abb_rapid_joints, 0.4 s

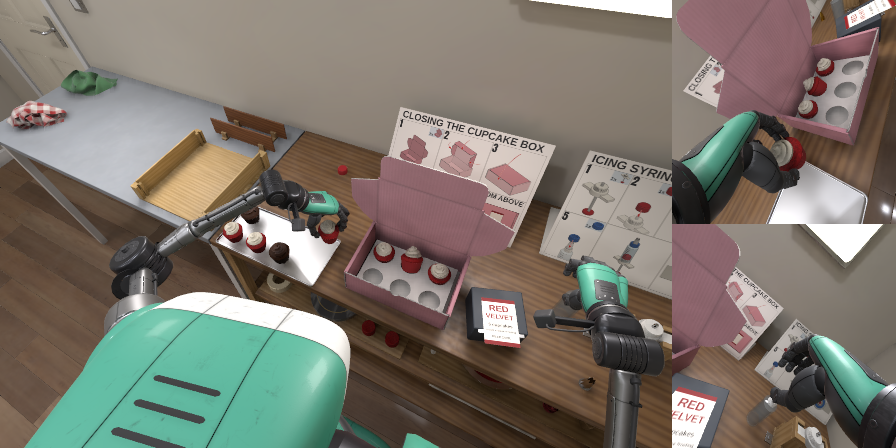R joints 12 52 13 118 54 -62 8, 531 -355 240, 43 7 -90, 89 14 44, 34, tips 15 23 125, 21 71 125, 4 71 125, -12 72 122, -28 74 110. L joints 53 57 -44 111 71 -69 4, 502 181 150, 0 -1 -100, -77 63 0, 51, tips 15 -15 124, 23 -80 126, 6 -81 125, -10 -42 59, -21 -41 53. Torso joints 300. Base. Camera 32 -150 913, 51 33 -79, 47 -88 -7
T_ROB_R: MoveAbsJ [12.3,52.4,13.5,118.0,54.0,-62.3,7.8], vmax, fine, tool0;
T_ROB_R: g_MoveTo 33.6;
T_ROB_R: Set_thumb [15.0,22.6,124.5];
T_ROB_R: Set_index [21.0,71.1,125.3];
T_ROB_R: Set_middle [4.1,71.2,125.3];
T_ROB_R: Set_ring [-12.4,71.8,121.7];
T_ROB_R: Set_little [-27.5,74.1,109.5];
T_ROB_L: MoveAbsJ [53.3,57.0,-44.3,110.6,71.3,-68.9,3.6], vmax, fine, tool0;
T_ROB_L: g_MoveTo 50.6;
T_ROB_L: Set_thumb [14.7,-14.5,123.8];
T_ROB_L: Set_index [23.2,-79.5,125.6];
T_ROB_L: Set_middle [6.2,-80.7,125.0];
T_ROB_L: Set_ring [-10.2,-41.8,58.8];
T_ROB_L: Set_little [-21.4,-40.9,53.5];
Set_torso [300.1];
Set_base [0.0,0.0,0.0];

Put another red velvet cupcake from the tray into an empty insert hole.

T_ROB_R: MoveAbsJ [12.3,52.4,13.6,118.0,54.1,-62.3,7.8], vmax, fine, tool0;
T_ROB_R: g_MoveTo 33.8;
T_ROB_R: Set_thumb [15.1,22.3,124.6];
T_ROB_R: Set_index [21.0,71.2,125.3];
T_ROB_R: Set_middle [4.1,71.1,125.3];
T_ROB_R: Set_ring [-12.5,71.7,121.7];
T_ROB_R: Set_little [-27.5,73.9,109.5];
T_ROB_L: MoveAbsJ [58.8,43.2,-51.8,111.6,59.9,-74.0,16.9], vmax, fine, tool0;
T_ROB_L: g_MoveTo 35.2;
T_ROB_L: Set_thumb [15.7,-20.4,123.8];
T_ROB_L: Set_index [23.2,-74.9,124.7];
T_ROB_L: Set_middle [6.2,-78.8,124.6];
T_ROB_L: Set_ring [-10.5,-42.1,58.5];
T_ROB_L: Set_little [-20.9,-40.8,53.4];
